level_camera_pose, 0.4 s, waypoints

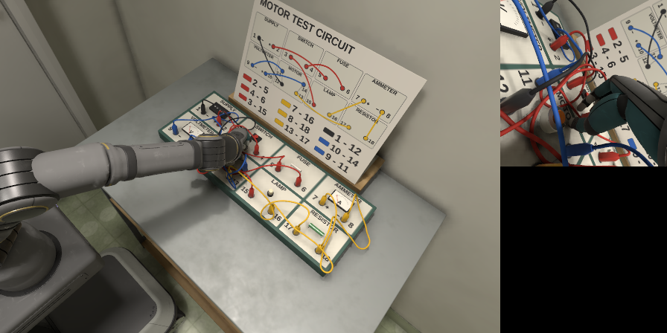R 13 693 487, 25 96 9, 33 -17 93, 7, tips 12 25 105, 13 53 105, 5 37 63. Base. Camera 744, 4 84 54, 100 -4 0
R503673372525596509533483593007t500500500i500500500m500500500 B500500500

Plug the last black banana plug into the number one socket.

R503673372525596509533483593000t500510500i500492500
